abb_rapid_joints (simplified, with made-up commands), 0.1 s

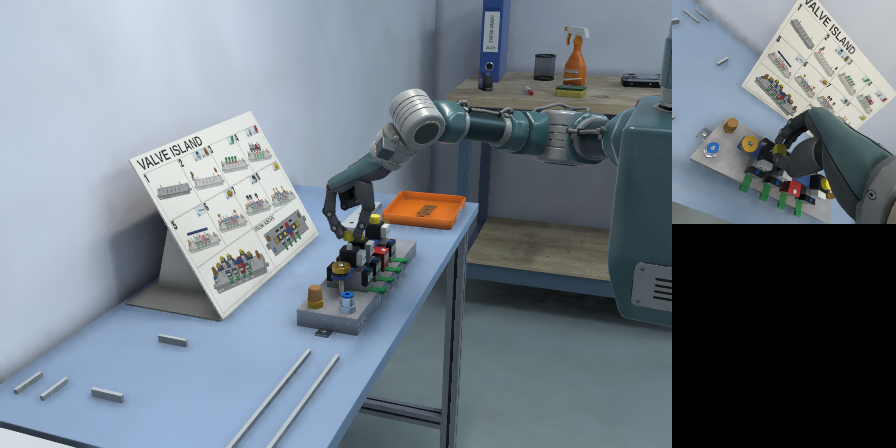R joints 66 57 -62 118 53 -79 51, 542 -164 133, 1 1 -100, 100 10 1, 12, tips 15 33 124, 24 60 125, 6 61 125, -10 43 56, -22 42 51. Torso joints 633. Base. Camera 52 859 556, 42 -84 -34, -89 -45 -1
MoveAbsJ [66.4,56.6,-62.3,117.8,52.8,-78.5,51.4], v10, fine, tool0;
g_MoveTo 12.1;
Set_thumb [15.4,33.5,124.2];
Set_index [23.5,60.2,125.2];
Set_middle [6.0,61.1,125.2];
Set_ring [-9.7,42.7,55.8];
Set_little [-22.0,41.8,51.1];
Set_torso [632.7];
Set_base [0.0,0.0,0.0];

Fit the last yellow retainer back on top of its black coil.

MoveAbsJ [66.3,56.5,-62.4,117.8,52.6,-78.5,51.6], v10, fine, tool0;
g_MoveTo 0.0;
Set_thumb [16.2,45.0,120.6];
Set_index [22.8,55.7,124.3];
Set_middle [5.8,55.0,122.6];
Set_ring [-9.8,42.9,55.5];
Set_little [-21.4,41.0,52.0];
Set_base [-0.1,0.0,0.0];
